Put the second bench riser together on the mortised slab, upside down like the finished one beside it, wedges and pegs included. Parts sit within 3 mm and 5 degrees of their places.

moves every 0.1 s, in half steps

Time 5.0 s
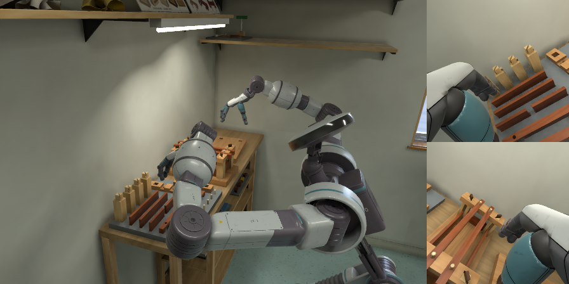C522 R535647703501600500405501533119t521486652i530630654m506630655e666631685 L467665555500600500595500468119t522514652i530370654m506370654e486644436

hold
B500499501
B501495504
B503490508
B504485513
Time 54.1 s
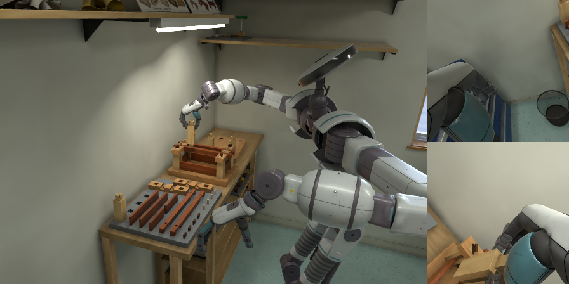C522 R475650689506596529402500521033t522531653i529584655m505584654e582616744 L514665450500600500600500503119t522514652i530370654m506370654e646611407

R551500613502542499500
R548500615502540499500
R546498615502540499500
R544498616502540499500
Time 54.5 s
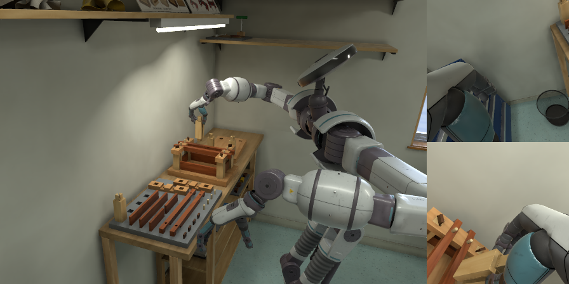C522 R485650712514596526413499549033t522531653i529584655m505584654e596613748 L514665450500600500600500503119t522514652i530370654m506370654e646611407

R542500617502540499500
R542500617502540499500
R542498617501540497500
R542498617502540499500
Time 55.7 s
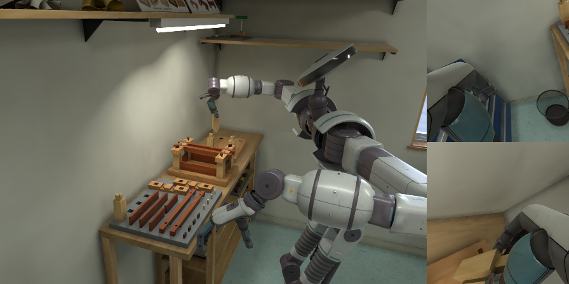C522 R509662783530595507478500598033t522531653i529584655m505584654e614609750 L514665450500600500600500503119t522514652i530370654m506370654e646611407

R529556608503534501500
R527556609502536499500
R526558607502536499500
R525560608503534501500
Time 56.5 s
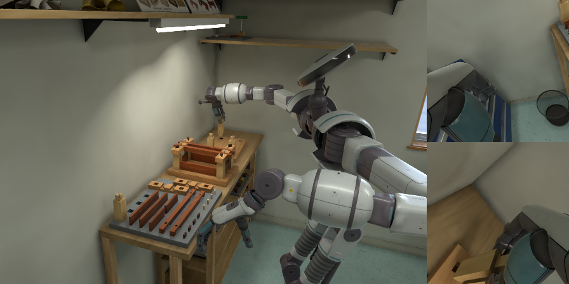C522 R520685823529595492525500597033t521531653i529584655m506584654e598617748 L514665450500600500600500503119t522514652i530370654m506370654e646611407

R504524518
hold
R498500496502500499500
R499498498
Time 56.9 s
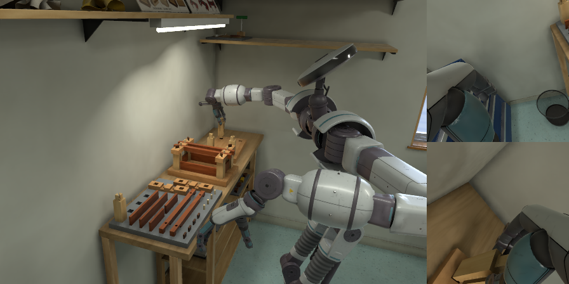C522 R521688826530595492527499596033t521531653i529584655m506584654e597618748 L514665450500600500600500503119t522514652i530370654m506370654e646611407

hold
hold
hold
hold
R497498499
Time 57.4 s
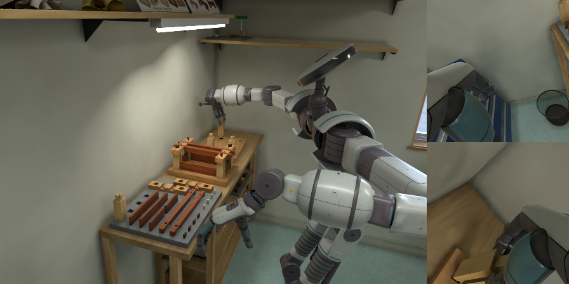C522 R520688826530595492527499596033t521531653i529584655m506584654e596618748 L514665450500600500600500503119t522514652i530370654m506370654e646611407

hold
hold
R500500500
hold
R502502499
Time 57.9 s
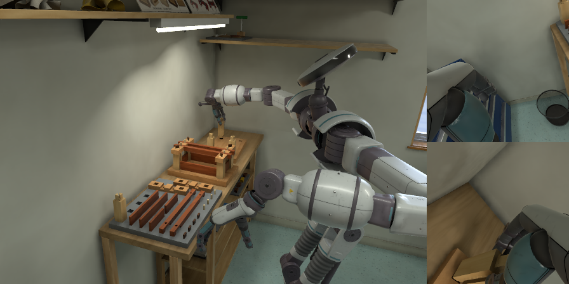C522 R520688826530595492527499596033t521531653i529584655m506584654e596618747 L514665450500600500600500503119t522514652i530370654m506370654e646611407

R504504498
R504506498
R503508501499500503500
R503510501
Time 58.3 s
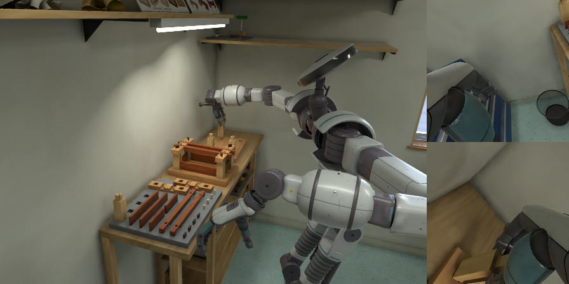C522 R520690826529595492527499596033t521531653i529584655m506584654e597618748 L514665450500600500600500503119t522514652i530370654m506370654e646611407

R503510501500502500500
R502510499
R499506498500500500500
hold
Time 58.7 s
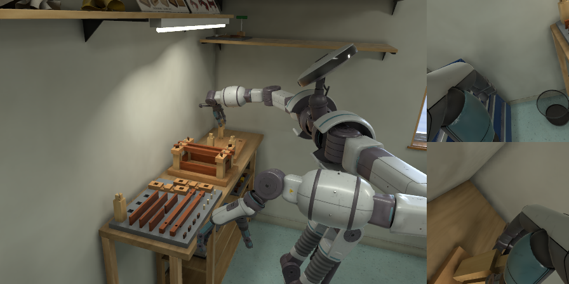C522 R521692826529595492528500596033t521531653i529584655m506584654e597619748 L514665450500600500600500503119t522514652i530370654m506370654e646611407

hold
hold
hold
R499508503
R499518503
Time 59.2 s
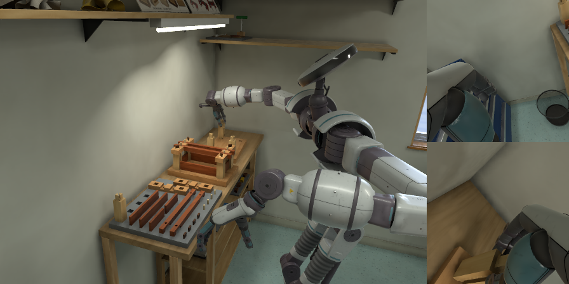C522 R521692826529595492528500596033t521531653i529584655m506584654e596619748 L514665450500600500600500503119t522514652i530370654m506370654e646611407

R500522500
R500516500t501508499i500494499
R500506500t500503500i500498500m500499500
R500498500t501500500i500501500m500501500
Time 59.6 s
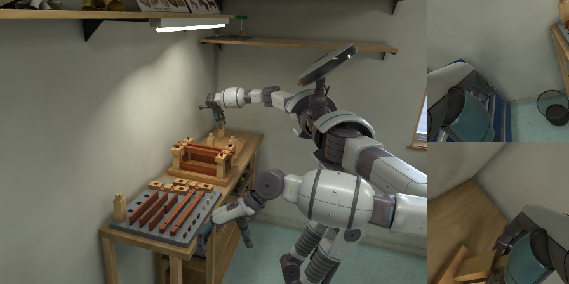C522 R521695826529595492528500596034t521530653i529584655m506584654e596619747 L514665450500600500600500503119t522514652i530370654m506370654e646611407

R500498500t500499500
Ri500501500m500501500
Rt500499500i500501500m500501500
Rt500497500i500503500m500503500
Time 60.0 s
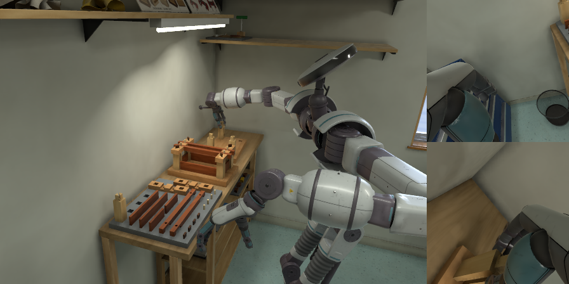C522 R521695826529595492528500596038t521528653i529586655m506586654e596619747 L514665450500600500600500503119t522514652i530370654m506370654e646611407

Rt500493500i500508500m500507500
hold
Rt500497500m500505500
hold
